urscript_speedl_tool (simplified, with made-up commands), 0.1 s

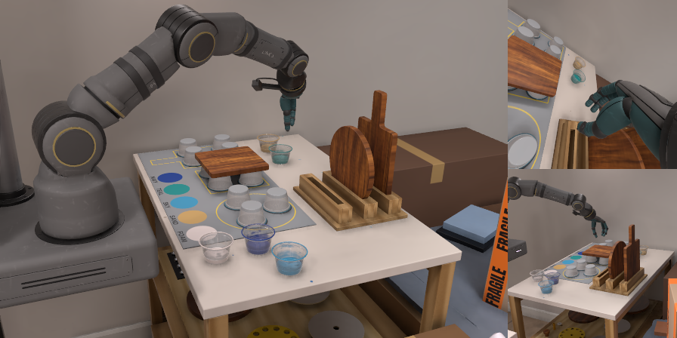R 88 405 1272, 1 100 3, 17 -3 99, 28, tips 13 19 104, 20 60 105, 5 59 105. Base. Camera 616, 0 38 92, 100 0 0

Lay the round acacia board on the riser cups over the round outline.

speedl(in_tool([-0.177, 0.052, -0.025, -0.23, -0.13, 1.16]), a=5)
rq_move(167)
set_thumb([0.000, 0.000, 0.000])
set_index([0.000, 0.000, 0.000])
set_middle([0.000, 0.000, 0.000])
set_base([0.000, 0.000, 0.00])
